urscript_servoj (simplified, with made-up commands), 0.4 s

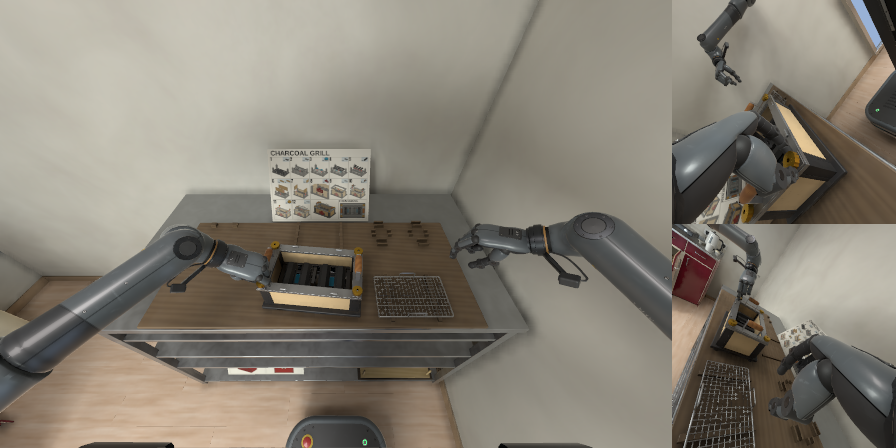R joints -12 68 13 116 111 -60 -51, 473 -327 229, 15 26 -95, 49 82 30, 21, tips 17 21 124, 26 72 125, 6 44 74, -13 40 66. L joints 5 64 -17 123 93 -63 -71, 457 205 150, 27 -10 -96, 16 99 -6, 9, tips 19 -29 123, 25 -64 125, 6 -45 64, -14 -42 56. Torso joints 777. Base. Head 0 45. Camera 131 0 694, 71 0 -71, 0 -100 0
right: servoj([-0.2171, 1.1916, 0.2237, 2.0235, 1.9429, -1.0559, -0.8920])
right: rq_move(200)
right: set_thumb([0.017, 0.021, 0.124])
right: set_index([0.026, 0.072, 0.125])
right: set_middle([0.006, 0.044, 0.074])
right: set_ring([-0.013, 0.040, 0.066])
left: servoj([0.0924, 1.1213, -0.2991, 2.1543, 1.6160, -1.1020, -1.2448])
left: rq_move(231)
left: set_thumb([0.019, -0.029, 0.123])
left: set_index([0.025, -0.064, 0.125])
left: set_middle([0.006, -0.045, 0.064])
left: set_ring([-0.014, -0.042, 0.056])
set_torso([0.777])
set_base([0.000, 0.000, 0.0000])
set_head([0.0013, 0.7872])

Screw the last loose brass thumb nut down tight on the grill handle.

right: servoj([-0.2163, 1.1918, 0.2228, 2.0234, 1.9426, -1.0557, -0.8915])
right: rq_move(202)
right: set_thumb([0.016, 0.020, 0.124])
right: set_middle([0.006, 0.044, 0.075])
left: servoj([0.0979, 1.1199, -0.3013, 2.1497, 1.6209, -1.1085, -1.2546])
left: rq_move(229)
left: set_thumb([0.018, -0.028, 0.123])
left: set_index([0.025, -0.065, 0.125])
left: set_ring([-0.013, -0.042, 0.057])
set_base([0.000, 0.000, 0.0001])
set_head([0.0017, 0.7890])
